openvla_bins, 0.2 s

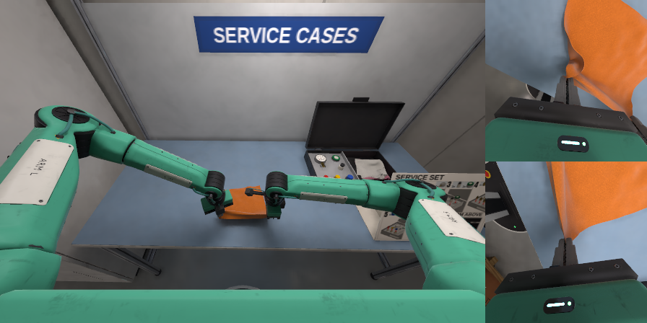R 113 222 680, 1 70 72, 1 -72 70, 2. L -96 219 681, 0 69 73, 92 -28 26, 2. Base. Head 0 46. Camera 723, 0 -70 -72

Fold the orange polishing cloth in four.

130 148 133 128 128 128 1 129 147 133 128 141 142 0 128 128 128 128 128
